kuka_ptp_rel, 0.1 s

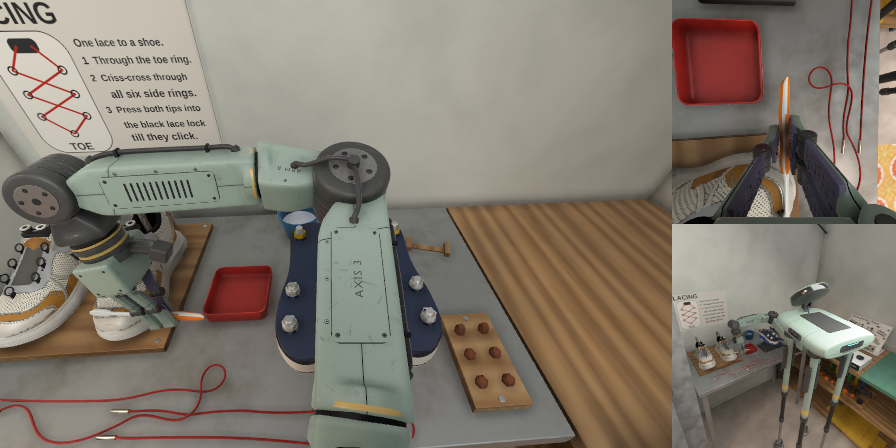R joints 2 106 -84 106 114 -102 8, 498 328 78, -6 -22 -97, -99 -12 9, 11. Torso joints 599. Base. Head 6 40. Camera 241 9 519, 76 8 -64, 10 -99 0

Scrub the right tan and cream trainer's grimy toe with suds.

PTP_REL {A1 0.00, A2 0.02, A3 0.03, A4 -0.01, A5 -0.31, A6 -0.90, A7 -2.06}
GRIP(0.0)
